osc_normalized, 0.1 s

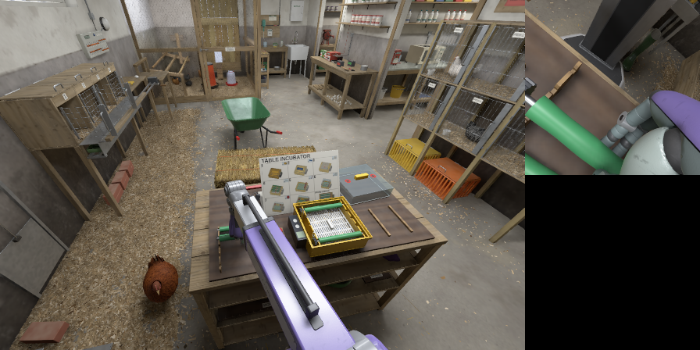R 581 65 941, 31 -4 -95, -94 11 -31, 19, tips 15 30 122, 24 64 123, 6 64 123, -8 29 69, -17 30 60. Base. Camera 39 147 1696, 75 -23 -62, -29 -96 0

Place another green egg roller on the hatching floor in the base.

[-0.007, -0.046, 0.136, 0.000, 0.000, -0.078, 0.91, 0.000, 0.000, 0.000, 0.000, 0.000, 0.000, 0.000, 0.000, 0.000, 0.000, -0.002, -0.008, 0.000, 0.000, 0.000, 0.000, 0.000, 0.000]
